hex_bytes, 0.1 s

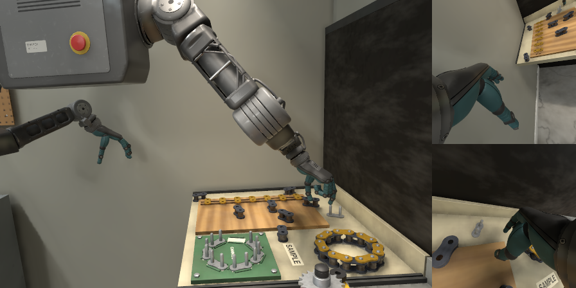R 326 374 926, 4 100 7, 83 1 -56, 31, tips 15 15 125, 15 79 125, 7 44 74, -10 41 66. L -410 247 1131, 1 100 -1, -80 0 -61, 96, tips 15 12 123, 21 -106 124, 4 -106 125, -13 -107 122. Base. Camera 456, -1 18 98, 100 5 0

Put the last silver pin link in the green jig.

8DF87381A80C7AB798AC3800800800800800800800800800800800800800800800800800800000800800800800800800800800800800800800800800800
